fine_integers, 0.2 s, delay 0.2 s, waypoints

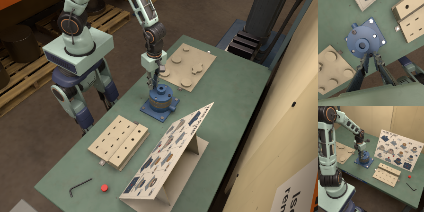R 420 47 125, 0 0 -100, -34 -94 0, 18. Base. Camera 809 -616 924, -29 55 -78, 86 51 4
41961,4680,12527,30929,-5467,-24,1767,0,0,0

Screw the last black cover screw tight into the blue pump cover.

42027,4617,12537,30416,7801,-5,1770,-57,2,-1
